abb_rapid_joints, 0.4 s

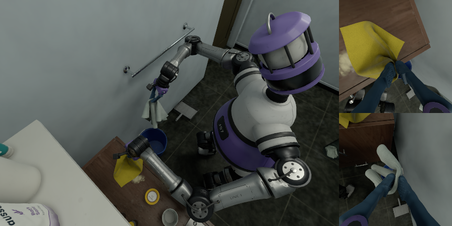R joints 70 52 -65 118 -116 82 42, 514 -209 969, 46 16 -88, 33 -94 0, 4. L joints 67 14 -63 71 -130 80 84, 653 69 888, 38 -14 -91, 51 -79 34, 2. Torso joints 209. Camera 468 325 1722, -5 -50 -86, -100 8 0
T_ROB_R: MoveAbsJ [70.3,52.3,-65.4,118.0,-116.2,81.8,41.9], vmax, fine, tool0;
T_ROB_R: g_MoveTo 3.9;
T_ROB_L: MoveAbsJ [66.8,14.3,-62.9,71.2,-129.8,79.6,83.8], vmax, fine, tool0;
T_ROB_L: g_MoveTo 2.2;
Set_torso [209.4];

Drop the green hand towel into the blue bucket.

T_ROB_R: MoveAbsJ [59.9,48.4,-71.2,108.9,-126.7,71.2,39.7], vmax, fine, tool0;
T_ROB_R: g_MoveTo 0.0;
T_ROB_L: g_MoveTo 5.0;
